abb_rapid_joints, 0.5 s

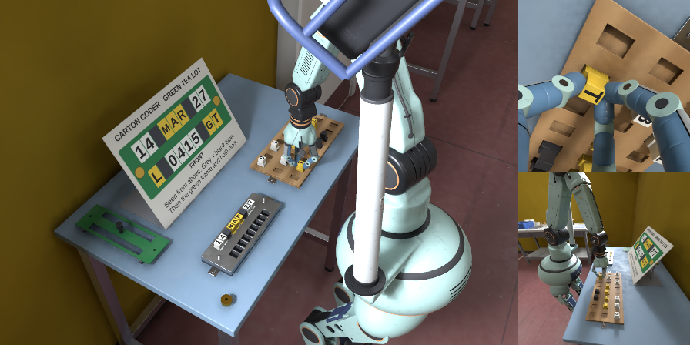R joints 8 16 138 3 18 -23, 301 -46 38, 0 0 -100, 98 21 0, 11, tips 0 -26 147, 6 4 146, -6 4 146. Torso joints 283. Base. Camera -329 809 1049, 48 -52 -71, -74 -68 0
MoveAbsJ [8.1,16.3,138.4,3.3,18.0,-23.2], vmax, fine, tool0;
g_MoveTo 10.9;
Set_thumb [0.0,-25.5,146.7];
Set_index [6.2,4.0,146.2];
Set_middle [-6.4,3.9,146.2];
Set_torso [282.8];
Set_base [0.0,0.0,0.0];

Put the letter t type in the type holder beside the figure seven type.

MoveAbsJ [7.9,12.1,138.2,2.6,22.5,-22.2], vmax, fine, tool0;
g_MoveTo 0.0;
Set_thumb [0.0,-15.3,143.0];
Set_index [-2.9,-3.2,140.0];
Set_middle [1.8,-2.6,140.1];
